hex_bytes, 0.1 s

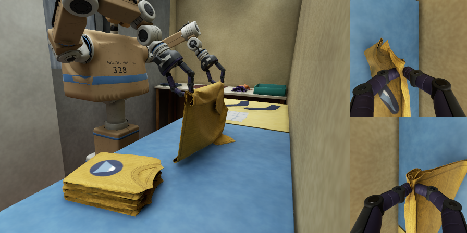R 51 92 688, 60 74 -30, -66 67 33, 1, tips 0 -2 144, 0 16 145. L 240 90 1064, 60 74 -31, 66 -67 -34, 0, tips 0 -2 143, 0 -18 144. Base. Camera 1169, 1 26 97, 100 -2 0

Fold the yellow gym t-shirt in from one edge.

7FD7877F08298057FBFFF80080080080080080080286E7FF7DE81F7FEFFF800800800800800800800800800
